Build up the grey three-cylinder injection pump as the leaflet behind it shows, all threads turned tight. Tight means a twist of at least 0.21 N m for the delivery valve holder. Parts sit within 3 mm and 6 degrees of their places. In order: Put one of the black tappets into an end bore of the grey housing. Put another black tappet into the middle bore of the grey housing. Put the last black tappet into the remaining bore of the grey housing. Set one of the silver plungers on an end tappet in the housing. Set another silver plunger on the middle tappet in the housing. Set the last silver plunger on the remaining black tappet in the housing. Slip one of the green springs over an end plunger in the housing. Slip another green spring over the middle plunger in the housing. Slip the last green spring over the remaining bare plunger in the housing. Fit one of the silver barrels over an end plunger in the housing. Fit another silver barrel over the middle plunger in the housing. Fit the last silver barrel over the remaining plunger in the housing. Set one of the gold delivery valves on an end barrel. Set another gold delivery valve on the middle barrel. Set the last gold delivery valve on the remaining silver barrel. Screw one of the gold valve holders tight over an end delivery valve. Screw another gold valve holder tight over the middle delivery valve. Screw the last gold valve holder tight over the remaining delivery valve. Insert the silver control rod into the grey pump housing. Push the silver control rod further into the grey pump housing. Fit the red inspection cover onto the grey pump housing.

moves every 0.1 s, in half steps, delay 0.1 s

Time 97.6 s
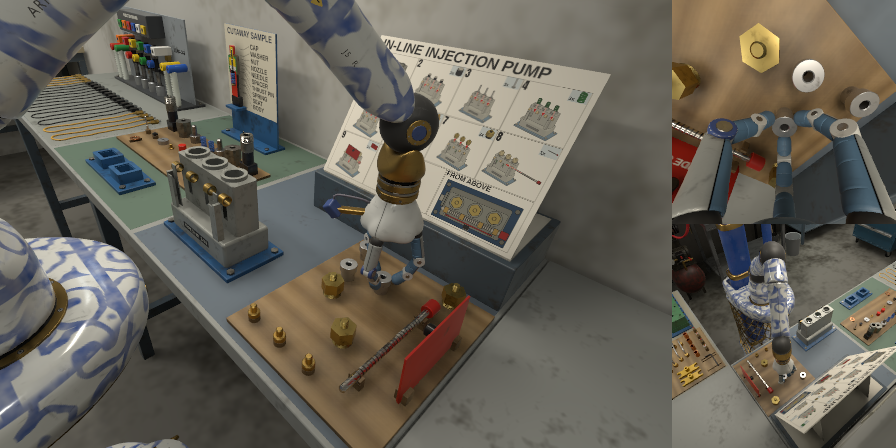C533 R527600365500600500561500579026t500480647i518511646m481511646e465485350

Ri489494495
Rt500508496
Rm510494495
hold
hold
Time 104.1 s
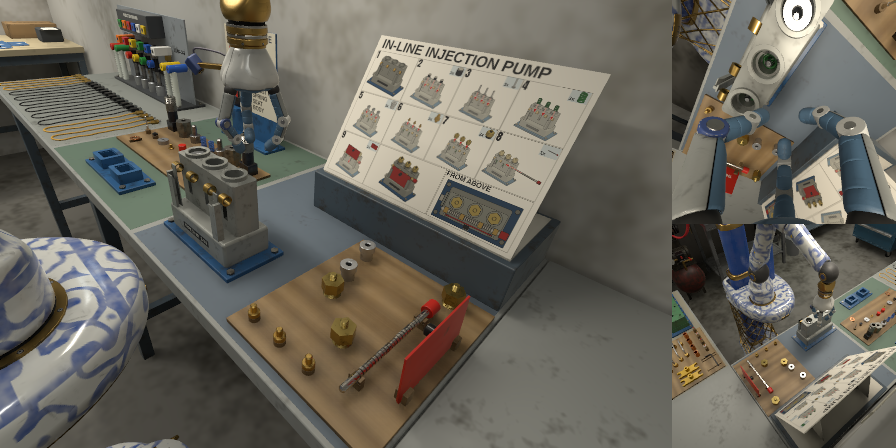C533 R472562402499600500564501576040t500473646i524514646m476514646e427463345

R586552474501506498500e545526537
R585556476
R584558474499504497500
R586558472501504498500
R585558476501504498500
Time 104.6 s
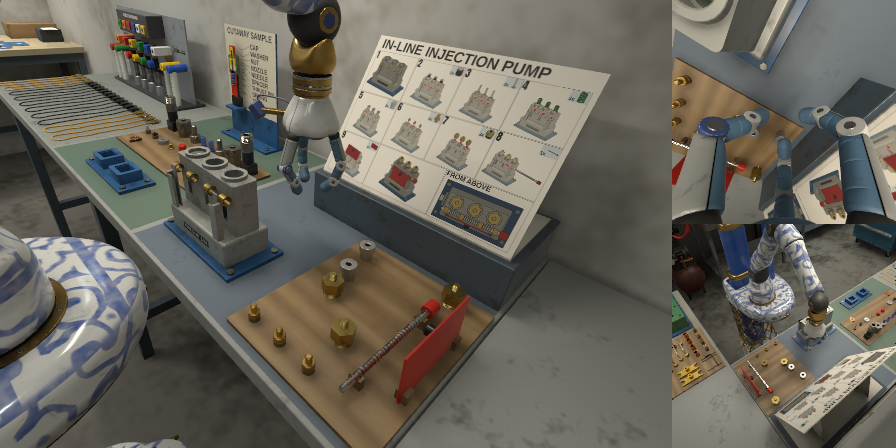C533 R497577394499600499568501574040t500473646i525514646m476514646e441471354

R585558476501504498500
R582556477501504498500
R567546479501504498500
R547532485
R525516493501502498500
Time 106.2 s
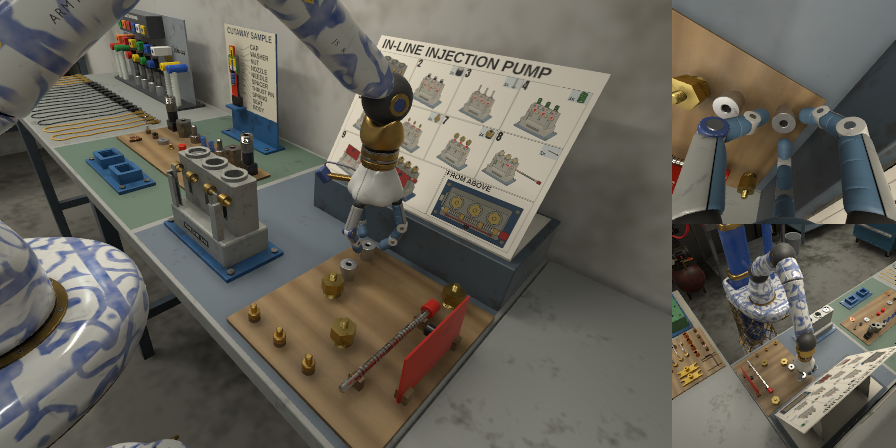C533 R522599387500600500571500570040t500473646i525514646m476514646e462488359

hold
hold
R498498499t500502500i498499500m501499500
Rt500504500i496498500m503497500
hold
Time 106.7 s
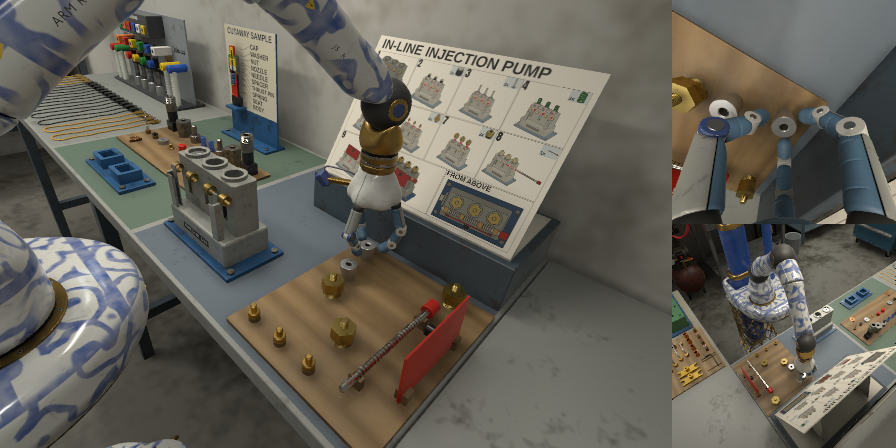C533 R522600387500600500571500570038t500474646i524513646m477514646e462489360

Rt500504500i496498500m503498500
Rt500504500i496498500m504498500
Rt500504500i496498500
Rt500499500i499500500m501500500
Rt500503499i495498498m504497498
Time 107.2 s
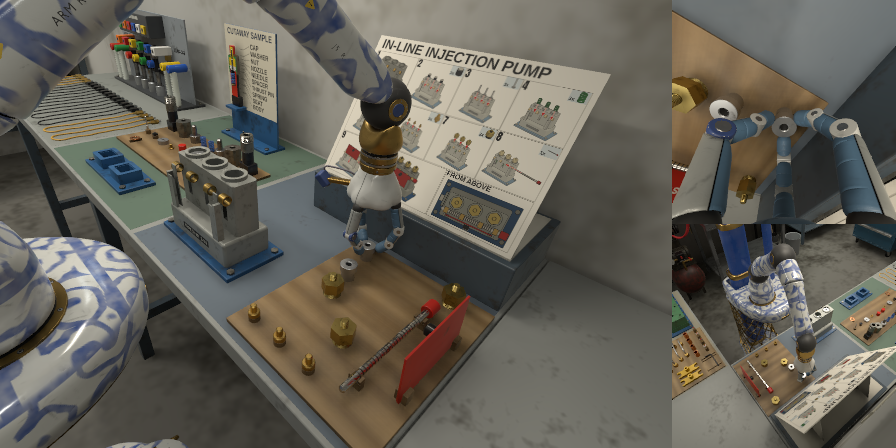C533 R522600387500600500571500570027t500479646i519511647m481511647e462489360

Rt500507497i491495496m509495496
Rt500509496i488493494m512493494
hold
Rm511494495
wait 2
R489466503i490495495
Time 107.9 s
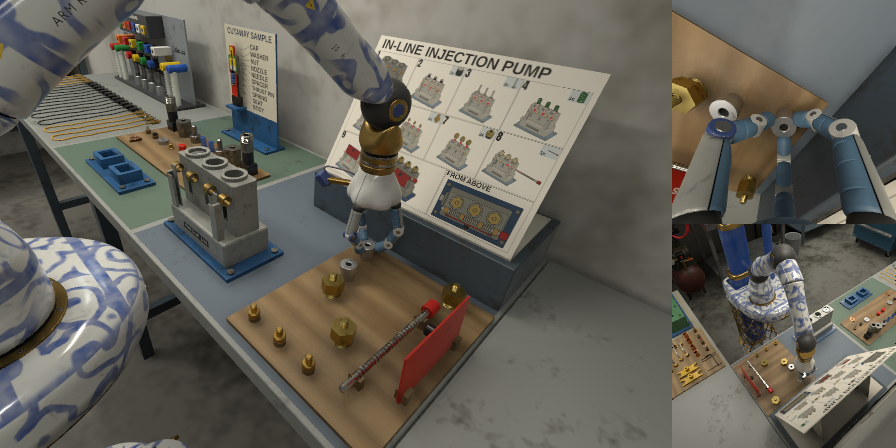C533 R522600387500600500571500570024t500480646i517510646m482510646e462489360

R474434504
R449424509
R429430513
R417432516
R416432516
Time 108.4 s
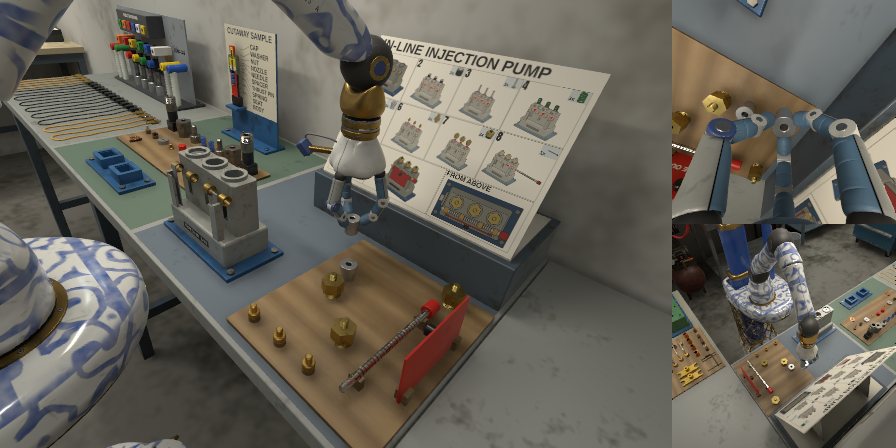C533 R512586389501600500571499570024t500480646i517510646m482510646e451478356

R417434516
R417434516
R413436517
R411440516
R406450519
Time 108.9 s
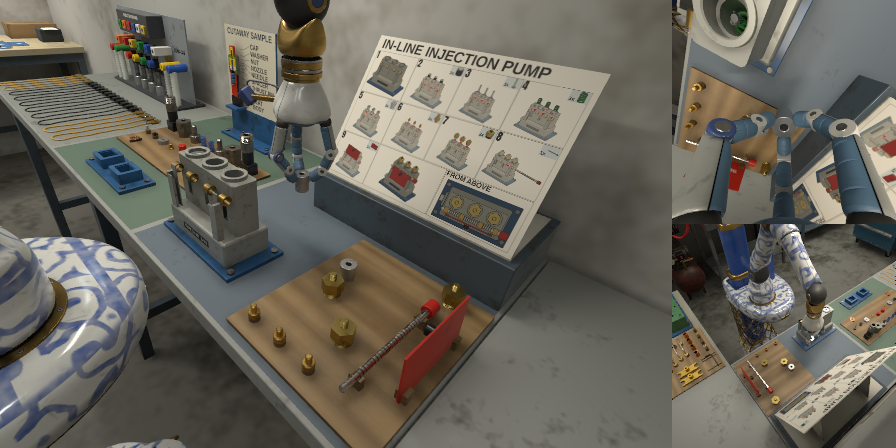C533 R489567393501600500571499570024t500480646i517510646m482510646e433465347

R404462520
R399474521
R400484519
R417492516
R441498513
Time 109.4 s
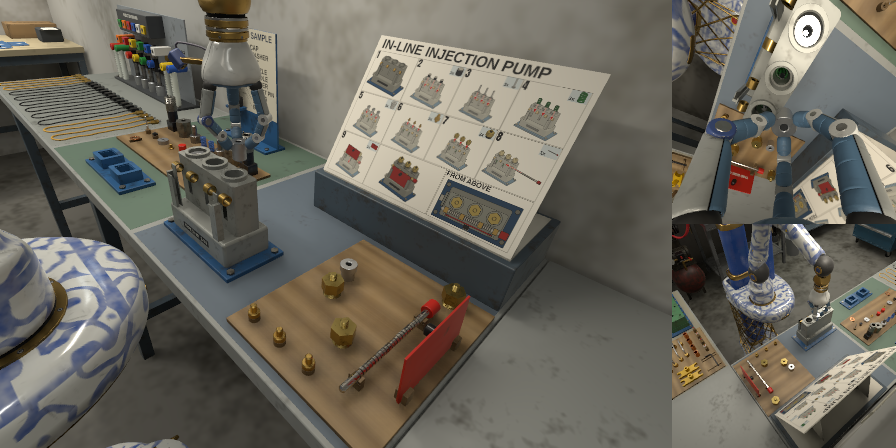C533 R462558398501600500571500570024t500480646i517510646m482510646e420460337

R469500507
R487500502
hold
hold
hold
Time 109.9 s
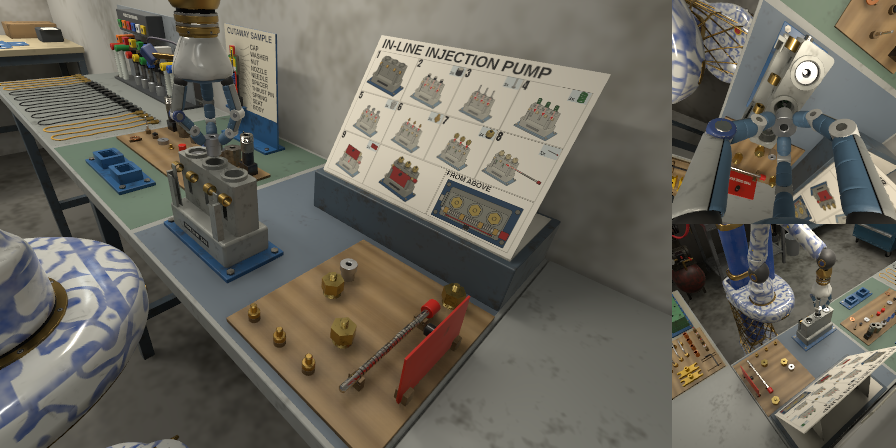C533 R453558400500600500571500570024t500480646i517510646m482510646e418459335

hold
hold
R500516500
R499532502
R499536502
R500532500
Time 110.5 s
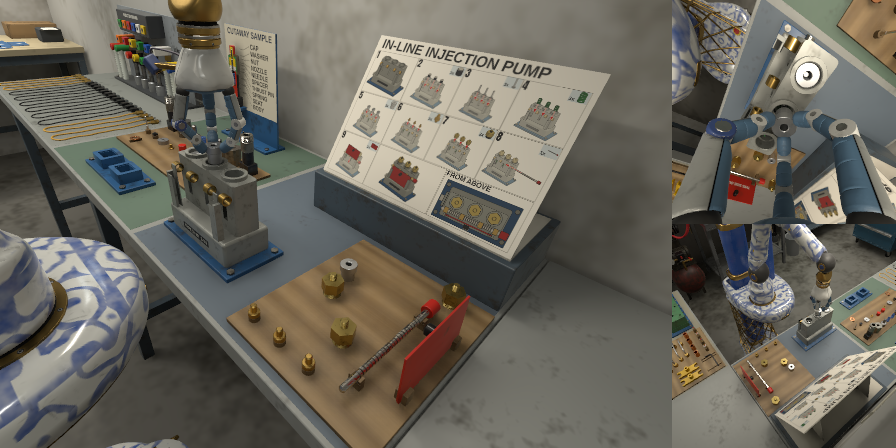C533 R453563400500600499571500570024t500480646i517510646m482510646e419460337

R501520498
hold
R500498500
hold
hold
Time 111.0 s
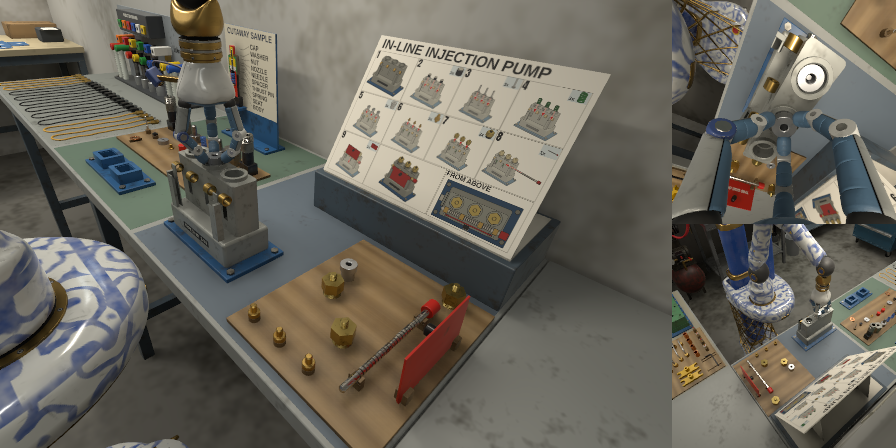C533 R453566400500600500571500570024t500480646i517510646m482510646e420460339

hold
Rt500504499i494498498m505497498
Rt500499500i499500500m501500500
Ri501500500m499500500
R500500500t500499500i501501500m499501500
Rt500498500i502501500m498501500
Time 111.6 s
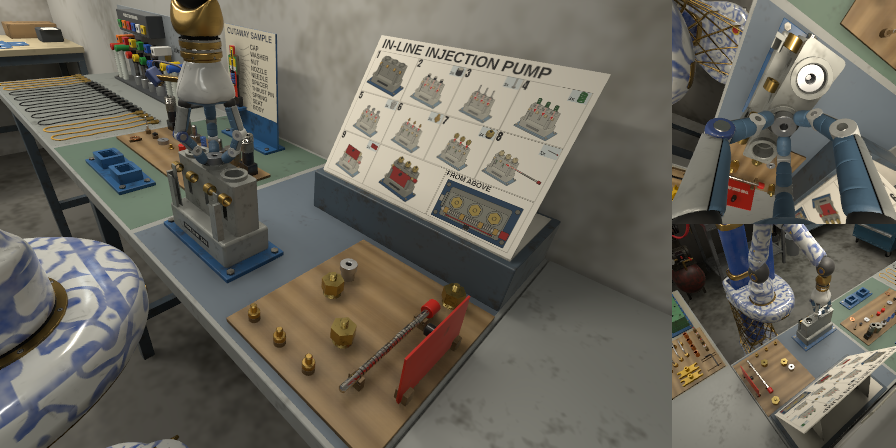C533 R453566400500600500571500570028t500478646i519511646m481511646e420460339

Rt500498500
Rt500497500i503502500m498501500
Rt500497500m498501500
Ri502501500
hold
hold
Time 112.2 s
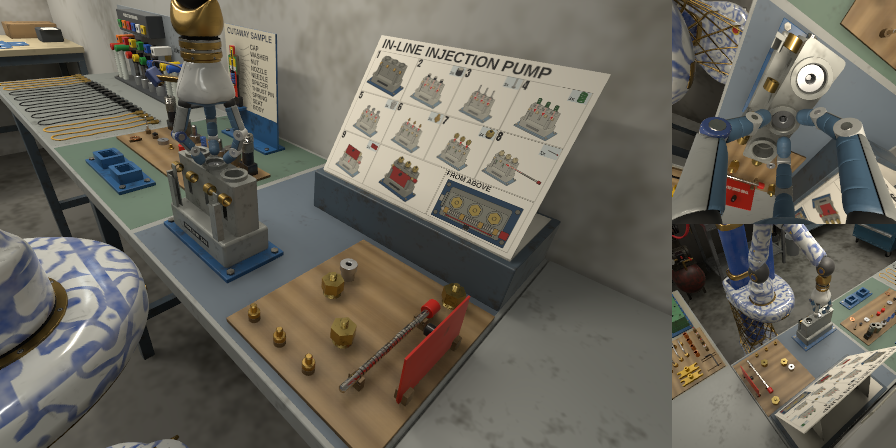C533 R453566400500600500571500570035t500474646i522513646m478513646e420460339

hold
R523488488500508500500t500498500i502501500m498501500
R547478477500516500500
R569484467502522501500
R584494459500526500500
R591500457500528500500
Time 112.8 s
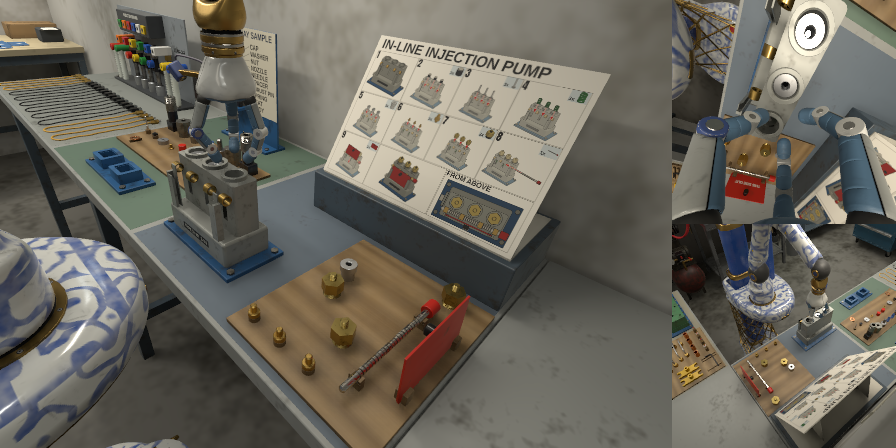C533 R465563395500600500580500560039t500472646i524514646m476514646e421460338

R593502458500530500500
R591512457498532499500
R586522460499532497500
R583536461501532498500
R576550463501532498500
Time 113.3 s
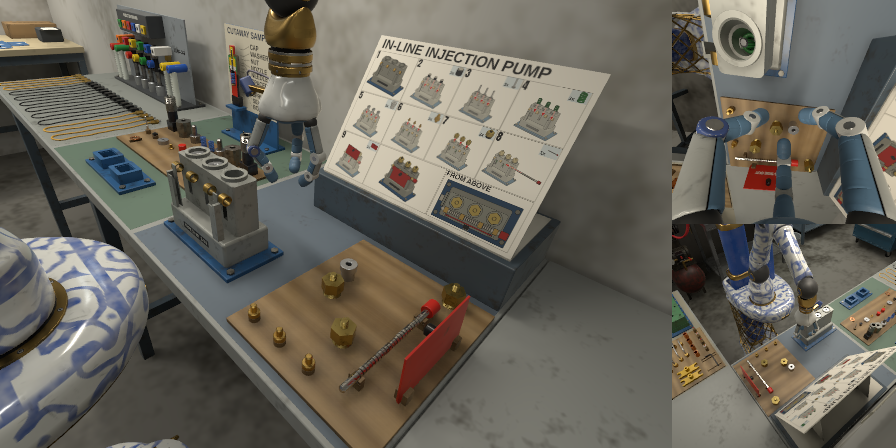C533 R490567383499600500594501534040t500472646i524514646m476514646e430463342

R566564468501530498500
R561574473501530498500
R556578475501530498500
R553578477501528498500
R541562481501522498500e542538528
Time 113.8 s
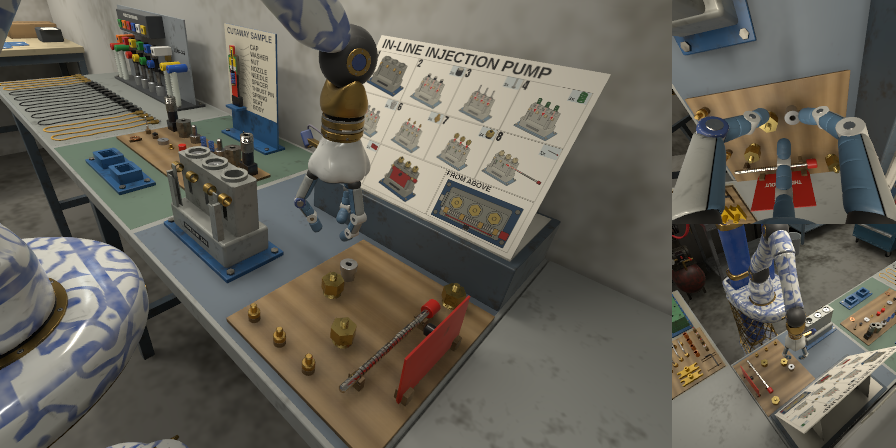C533 R507586375499600500600501506040t500472646i524514646m476514646e446472351

R529544486501516498500
R514524494501508498500
R505508497500504500500
hold
hold
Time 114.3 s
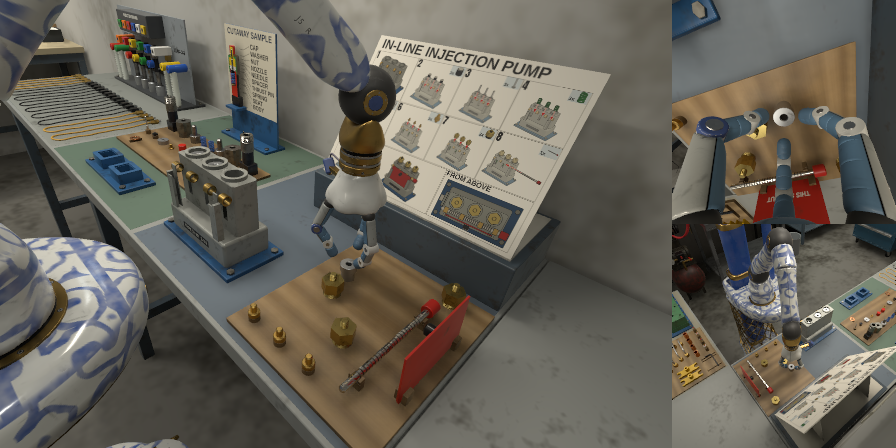C533 R513594373500600500600500495040t500472646i524514646m476514646e453479356

R500500500
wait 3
R500512500
R501524498
R501528498
R500524500
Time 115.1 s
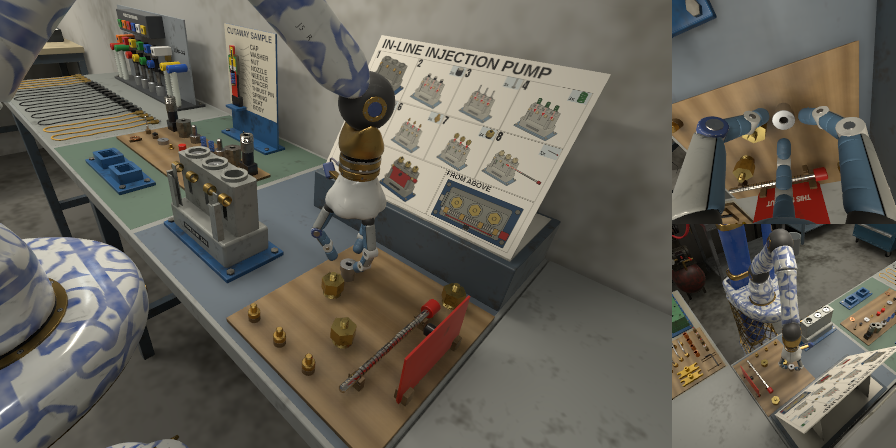C533 R513597372500600500600500495040t500472646i524514646m476514646e454480356

R500514500
hold
hold
Rt500502500i498499500m502499500
Rt500507500i496498500m504498500
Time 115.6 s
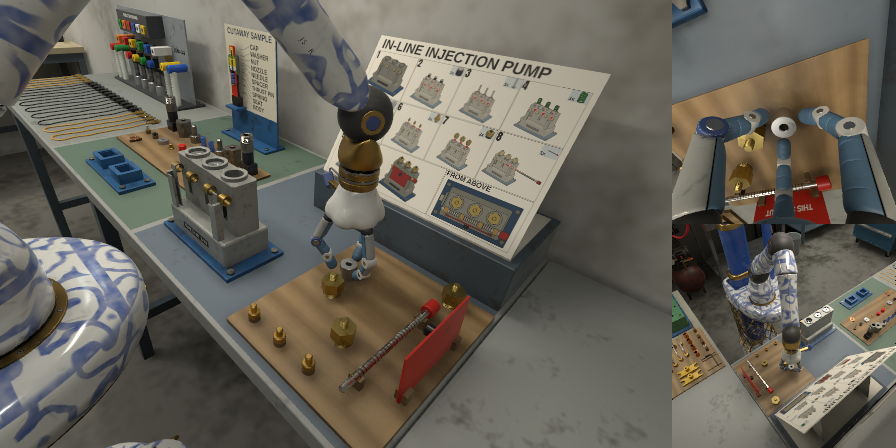C533 R513600372500600500600500495040t500472646i524514646m476514646e456481357

Rt500504500
Rt500504500i496498500m504498500
Rt500504500i496498500m504498500
Rt500499500i499500500m501500500
Rt500502499i496497498m504497498
